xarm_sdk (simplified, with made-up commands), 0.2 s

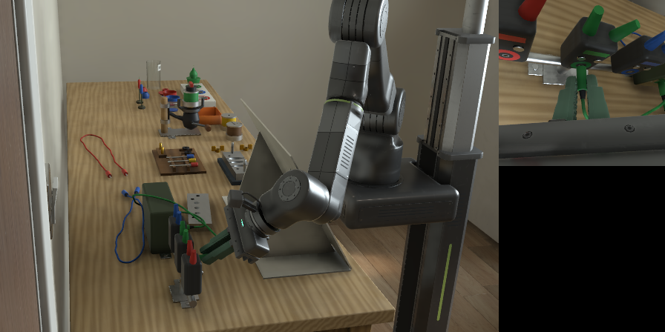R 559 363 85, 65 -37 -66, 2 -86 50, 11. Base. Camera 789 1459 692, -25 -90 -36, -97 25 4
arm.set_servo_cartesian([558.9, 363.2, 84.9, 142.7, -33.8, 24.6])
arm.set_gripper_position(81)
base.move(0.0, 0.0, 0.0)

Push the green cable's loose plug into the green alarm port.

arm.set_servo_cartesian([569.3, 363.3, 84.9, 142.5, -34.6, 25.2])
arm.set_gripper_position(0)
base.move(0.1, 0.0, 0.0)
